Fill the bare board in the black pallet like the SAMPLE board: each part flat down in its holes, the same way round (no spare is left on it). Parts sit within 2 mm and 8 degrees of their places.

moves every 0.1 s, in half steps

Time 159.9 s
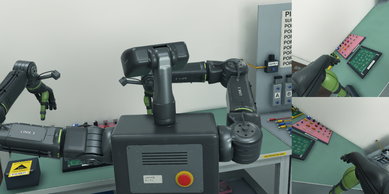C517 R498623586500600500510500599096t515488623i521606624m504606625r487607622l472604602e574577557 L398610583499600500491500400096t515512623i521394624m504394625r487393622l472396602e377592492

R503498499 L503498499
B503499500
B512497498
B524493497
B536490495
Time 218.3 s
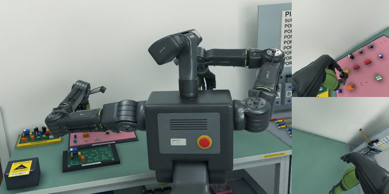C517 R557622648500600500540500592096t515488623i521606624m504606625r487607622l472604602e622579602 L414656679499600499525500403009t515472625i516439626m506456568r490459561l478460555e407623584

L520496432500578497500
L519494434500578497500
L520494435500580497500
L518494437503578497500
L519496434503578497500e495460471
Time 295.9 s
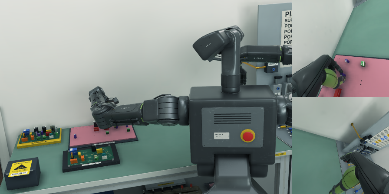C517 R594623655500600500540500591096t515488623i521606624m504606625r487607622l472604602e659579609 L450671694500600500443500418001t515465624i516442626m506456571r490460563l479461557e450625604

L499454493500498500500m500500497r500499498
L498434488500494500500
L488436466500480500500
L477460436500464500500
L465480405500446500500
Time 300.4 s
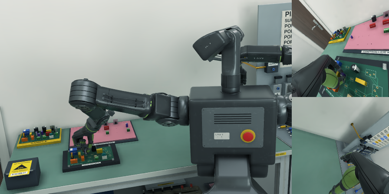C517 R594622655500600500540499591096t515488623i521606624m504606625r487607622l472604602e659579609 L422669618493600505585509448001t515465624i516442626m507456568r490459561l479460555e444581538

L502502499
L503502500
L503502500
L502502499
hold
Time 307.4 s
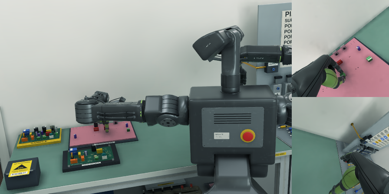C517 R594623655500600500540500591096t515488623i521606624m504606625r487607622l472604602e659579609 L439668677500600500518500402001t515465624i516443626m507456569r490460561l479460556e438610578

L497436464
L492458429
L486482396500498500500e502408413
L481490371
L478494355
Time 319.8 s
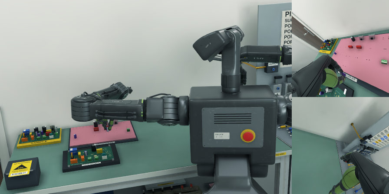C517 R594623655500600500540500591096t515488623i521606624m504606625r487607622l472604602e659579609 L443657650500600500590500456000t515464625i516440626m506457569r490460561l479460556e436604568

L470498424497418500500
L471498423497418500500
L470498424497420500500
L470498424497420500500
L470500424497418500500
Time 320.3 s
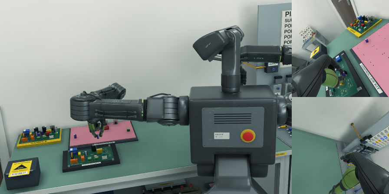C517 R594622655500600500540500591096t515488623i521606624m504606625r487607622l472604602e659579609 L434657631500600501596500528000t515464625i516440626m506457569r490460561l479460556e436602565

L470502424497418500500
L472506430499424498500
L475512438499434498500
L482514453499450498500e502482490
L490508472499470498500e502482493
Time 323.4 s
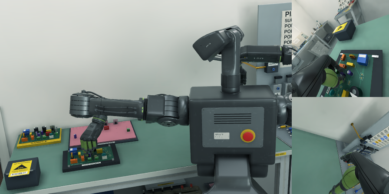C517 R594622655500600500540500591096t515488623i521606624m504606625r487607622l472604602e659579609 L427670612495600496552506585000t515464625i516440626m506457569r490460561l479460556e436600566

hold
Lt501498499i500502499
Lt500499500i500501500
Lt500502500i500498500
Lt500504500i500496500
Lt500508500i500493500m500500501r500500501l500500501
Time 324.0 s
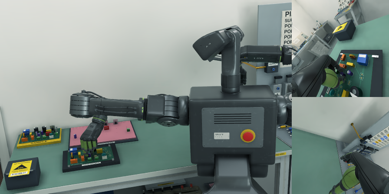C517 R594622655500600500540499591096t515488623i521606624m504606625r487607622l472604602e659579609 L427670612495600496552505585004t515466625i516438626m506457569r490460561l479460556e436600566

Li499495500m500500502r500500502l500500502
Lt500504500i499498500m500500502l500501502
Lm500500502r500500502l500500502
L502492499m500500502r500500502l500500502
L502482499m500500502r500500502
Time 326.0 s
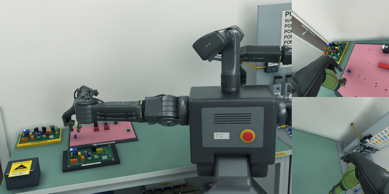C517 R594623655500600500540499591096t515488623i521606624m504606625r487607622l472604602e659579609 L401663667500600499587499451012t515472625i515434626m506457574r490460566l479460559e438610578

L486510534503528500500
L497504515503514500500
L500498503
hold
hold
hold
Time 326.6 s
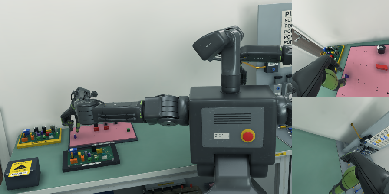C517 R594622655500600500540499591096t515488623i521606624m504606625r487607622l472604602e659579609 L400664670500600500582499443012t515472625i515434626m506457574r490460566l479460559e439612581

L502506499
L502516499
L502520499
L502518499500502500500
L503516497
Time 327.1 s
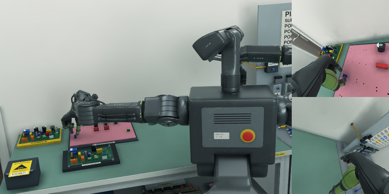C517 R594622655500600500540500591096t515488623i521606624m504606625r487607622l472604602e659579609 L400668670500600499582499443012t515472625i515434626m506457574r490460566l479460559e439613582

L502514496
L500508497
L500504497
hold
L503498497
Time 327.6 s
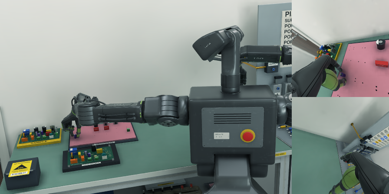C517 R594622655500600500540500591096t515488623i521606624m504606625r487607622l472604602e659579609 L400671670500600499582499442012t515472625i515434626m506457574r490460566l479460559e439614582

hold
hold
Lt499494500i500506500
hold
Lt500494500i501507500
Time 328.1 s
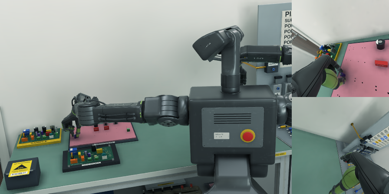C517 R594622655500600500540500591096t515488623i521606624m504606625r487607622l472604602e659579609 L400671670500600499582499442005t515467625i515439626m506457574r490460566l479460559e439614582

Lt500495500i501507500
Lt500495500i501507500
Lt500497499i500504499
Lt501495498i501506497m500500498r500500498l500500498
L502496499m500500497r500500497
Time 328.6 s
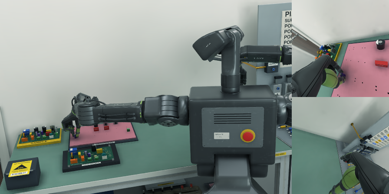C517 R594622655500600500540500591096t515488623i521606624m504606625r487607622l472604602e659579609 L400671670500600499582499442001t515466625i516443626m506457573r490460564l478460558e439613582

L502492499i501505498m500500497r500500497l500500497
L502482499i500504499m500500497r500499498
L502470496
L505448491
L511432481
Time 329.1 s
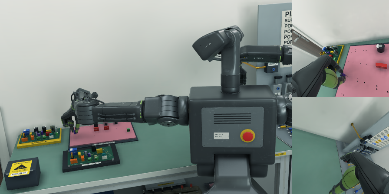C517 R594623655500600500540500591096t515488623i521606624m504606625r487607622l472604602e659579609 L400663669500600500582500442001t515466624i516442626m506456570r490459562l478460556e438612581

L526442456m500500499r500500499l501499499
L544466424500498500500e487438420
L560486393
L569496375502496499500
L575502367
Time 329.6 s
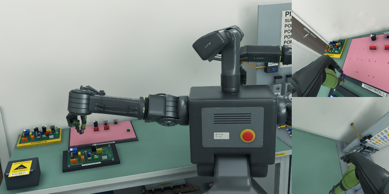C517 R594622655500600500540500591096t515488623i521606624m504606625r487607622l472604602e659579609 L414657645499600501583501444001t515466624i516442626m506456569r490459561l479460555e437594559

L575504370499498498500
L568510384497498497500
L558516399
L538514436
L521508465
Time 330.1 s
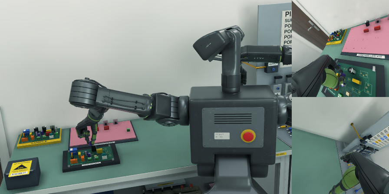C517 R594622654500600500540499591096t515488623i521606624m504606625r487607622l472604602e659579609 L428660621500600500583500445001t515466624i516442626m506456569r490459561l479460555e445580537

L508502488
hold
hold
L502498499
L502500499500498500500
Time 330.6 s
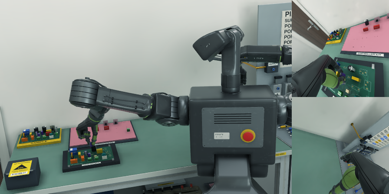C517 R594622655500600500540499591096t515488623i521606624m504606625r487607622l472604602e659579609 L428661619500600500583500445001t515466624i516442626m506456569r490459561l479460555e445580536

L502506499
L503514500500500503500
L503518500499500506500
L504518499
L503518497
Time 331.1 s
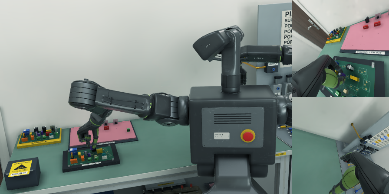C517 R594622655500600500540499591096t515488623i521606624m504606625r487607622l472604602e659579609 L428665619498600499584501446001t515466624i516442626m506456569r490459561l479460555e444582538

L502516499
L502514499
L503510500
L502508499
hold
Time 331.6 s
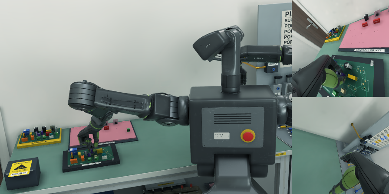C517 R594622655500600500540499591096t515488623i521606624m504606625r487607622l472604602e659579609 L428669619498600499584501446001t515466624i516442626m506456569r490459561l479460555e443583539

L502500499
hold
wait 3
L501498502501502502500
hold
L503500500501502502500
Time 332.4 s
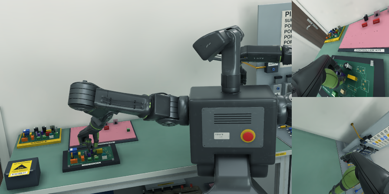C517 R594622655500600500540499591096t515488623i521606624m504606625r487607622l472604602e659579609 L428669619497600500583502445001t515466624i516442626m506456569r490459561l479460555e443583539

L503502500
L503502500
L502502499
L502502499t500496499i501505498m500500499
L502502499
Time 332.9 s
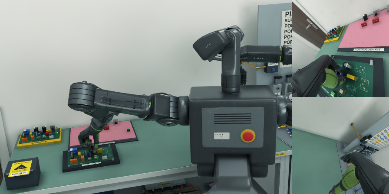C517 R594622655500600500540499591096t515488623i521606624m504606625r487607622l472604602e659579609 L429671619497600500583503444002t515466624i516442626m506456568r490459561l479460555e443584540

hold
hold
hold
Lt500498499i500502499
Lt501500500i500501500
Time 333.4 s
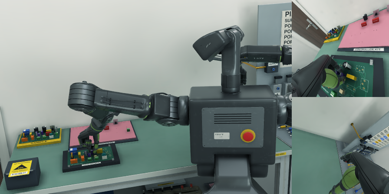C517 R594622655500600500540499591096t515488623i521606624m504606625r487607622l472604602e659579609 L428671619497600500583503444002t515466624i516442625m506456568r490459561l479460555e443584540

Lt500502500i500498500
Lt500504500i500496500
Lt500507500i499492500m500500502r500500501l500500501
Lt500505500m500501503r500500502l500501502
Lm500501503r500501503l500501503
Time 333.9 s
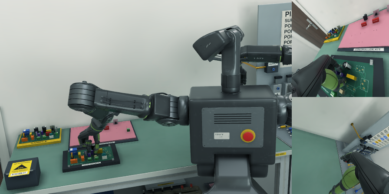C517 R594622655500600500540499591096t515488623i521606624m504606625r487607622l472604602e659579609 L428671619497600500583503444012t515473625i515434626m506457571r490459563l479460557e443584540

Lm500500502r500501503
L503492500m500500502l500500502
L503482500m500500502r500500502
L503466503t500499500m500500502e505496491
L503448510500496500500
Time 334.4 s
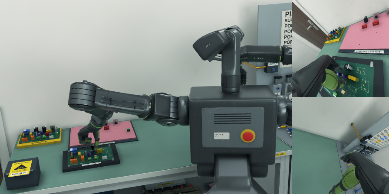C517 R594622655500600500540499591096t515488623i521606624m504606625r487607622l472604602e659579609 L429666620497600500583503445013t515473625i515433626m507457573r491460566l479460559e443583539

L505448535500488500500
L508468571500480500500
L511486606499470498500
L515496630499462498500
L519500641500458500500
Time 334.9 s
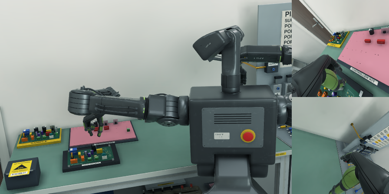C517 R594622655500600501540499591096t515488623i521606624m504606625r487607622l472604602e658579609 L431660645498600500595501468012t515472625i515433626m507457574r491460566l479460559e437594559

L520500643500456500500
L519500639500456500500
L517502633500458500500e569596665
L518504624501462502500e585558650
L515506608503468503500
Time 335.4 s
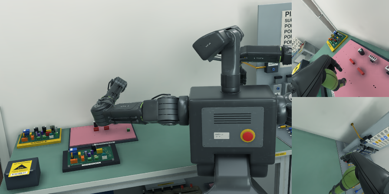C517 R594623655500600500540499591096t515488623i521606624m504606625r487607622l472604602e659579609 L436662681502600499600498506012t515472625i515433626m507457574r491460566l479460559e449622603

L510510589503472503500
L505508560503482503500
L502502532504490505500
L498498510
hold
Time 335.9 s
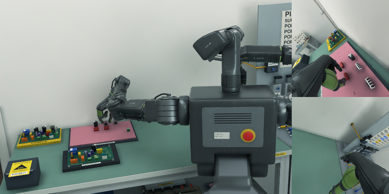C517 R594622655500600500540499591096t515488623i521606624m504606625r487607622l472604602e659579609 L437664692501600500598499518012t515472625i515433626m507457574r491460566l479460559e464623620

hold
hold
L502504499t500506500i500495500
L502512499
L500516497t500505500
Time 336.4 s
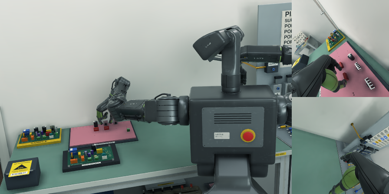C517 R594623655500600500540500591096t515488623i521606624m504606625r487607622l472604602e659579609 L437666692500600500598500518019t515477625i515429626m507457574r491460566l479460559e464624620

L502516496i500498500
L502514496500498500500
L502512499
L502512499
L503510497
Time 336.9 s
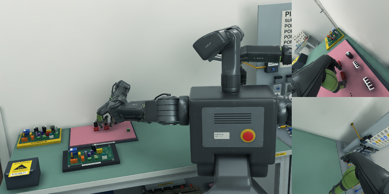C517 R594623655500600500540500591096t515488623i521606624m504606625r487607622l472604602e659579609 L436671692500600500598500519021t515478625i515428626m507457574r491460566l479460559e465626620

L502504496
L503500497
hold
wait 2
Lt501494500i500506500
hold
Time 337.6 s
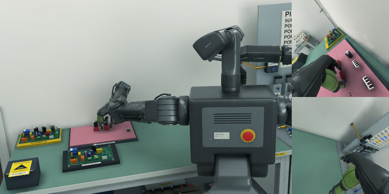C517 R594622655500600500540500591096t515488623i521606624m504606625r487607622l472604602e659579609 L437671692500600500598500519017t515475625i515431626m507457574r491460566l479460559e465626620

Lt500494500i500506500
Lt500495500i500506500
Lt500498500i500504500
L500498497t500496499i500506499m500500499r500500499
L500496497m500500497r500500497l500500498
Lt500493498i501507498
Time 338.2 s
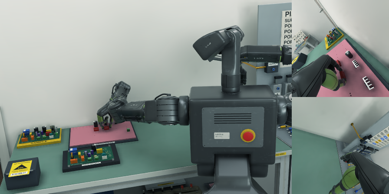C517 R594622655500600500540500591096t515488623i521606624m504606625r487607622l472604602e659579609 L437671692500600500598500519012t515472625i515435626m507457573r491460565l479460559e465626620

L502488499m500500497r500500497l500500497
L503478497m500500497
L502458493
L501436489r499499499
L500436469
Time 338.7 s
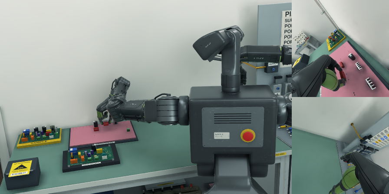C517 R594623655500600500540500591096t515488623i521606624m504606625r487607622l472604602e659579609 L437665692500600500598500519011t515472624i515435626m507457569r491460562l478460556e464624619

L502458439
L501482409e431500424
L501492386e423490405
L502496372499498498500e426476393
L504498368e435462388
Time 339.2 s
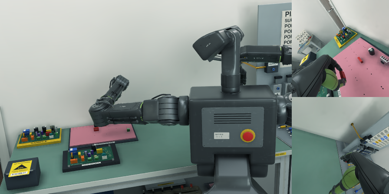C517 R594623655500600500540500591096t515488623i521606624m504606625r487607622l472604602e659579609 L437658671499600501598500519011t515472624i515435626m507457569r490459561l478460556e446621598

L504498371e446442389
L504498371
L504498371497498497500
L503500369
L503506377
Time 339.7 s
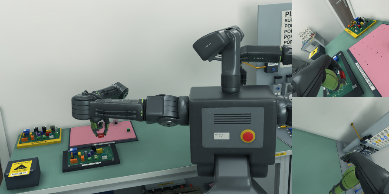C517 R594622655500600500540500591096t515488623i521606624m504606625r487607622l472604602e659579609 L437658633499600501598500519011t515472624i515435626m507457569r490459561l478460556e437600567

L503512389499498498500
L503514418
L502510452499498498500e508480465
L502504480
L501500494
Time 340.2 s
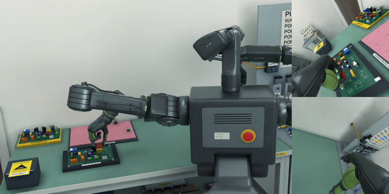C517 R594622655500600500540499591096t515488623i521606624m504606625r487607622l472604602e659579609 L438661615500600500598500520011t515472624i515435626m507457569r490459561l478460556e439588552

hold
hold
hold
L502508499t502494499r500500499l501499499
L503518500501498502500
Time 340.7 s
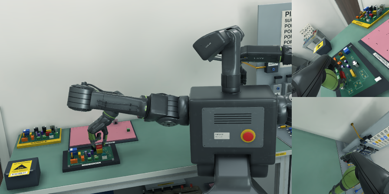C517 R594622655500600500540499591096t515488623i521606624m504606625r487607622l472604602e659579609 L438662615500600500598500520011t515472624i515435626m507457569r490459561l478460555e439588553

L503522500
L503520500501498502500
L502518499
L502516499
L502510499
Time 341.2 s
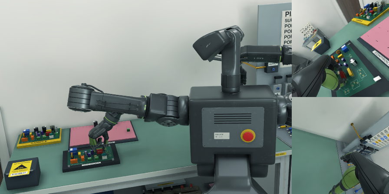C517 R594622655500600500540499591096t515488623i521606624m504606625r487607622l472604602e659579609 L438668615499600501598500522011t516472625i515435626m507457569r490459560l479459555e438590555

L502506499t499493499
hold
hold
hold
L502498499500504500500
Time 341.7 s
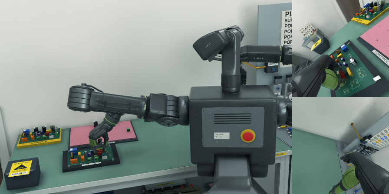C517 R594622655500600500540499591096t515488623i521606624m504606625r487607622l472604602e659579609 L438669615499600501598500522011t515472625i515435626m507457569r490459560l479459555e438590556

L502498499499506498500
L502500499
hold
L502502499
L502502499
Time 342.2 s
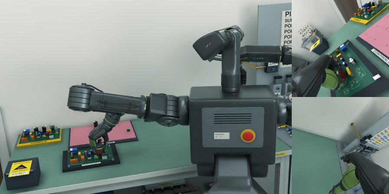C517 R594622655500600500540499591096t515488623i521606624m504606625r487607622l472604602e659579609 L438670615500600500598500519011t515472625i515435626m507457569r490459560l479459555e438590555

L502502499
L502504499
hold
hold
hold
